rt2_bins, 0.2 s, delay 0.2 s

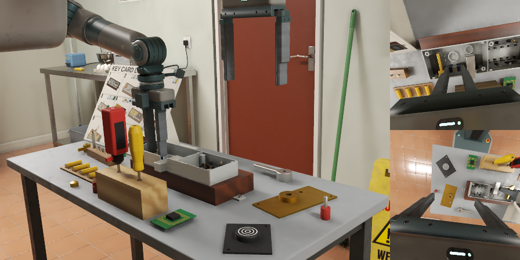R 494 -169 296, 0 0 -100, 0 100 0, 128. L 468 149 84, 1 -1 -100, 0 -100 1, 35. Base. Camera -210 -780 417, 64 73 -24, 74 -67 -5

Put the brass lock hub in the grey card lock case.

0 128 128 128 128 128 128 0 141 158 135 128 129 128 185 128 128 128
